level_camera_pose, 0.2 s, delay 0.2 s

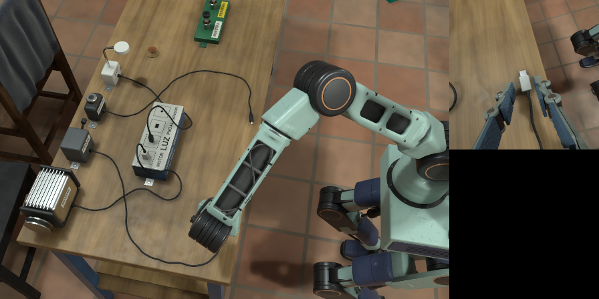R 0 1066 488, 12 82 57, 98 0 -20, 34. Base. Camera 1107, 0 85 53, 100 1 0
R500767372512582557598500480034 B500500500

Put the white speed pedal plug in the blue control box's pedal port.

R501770373512580558598499480000
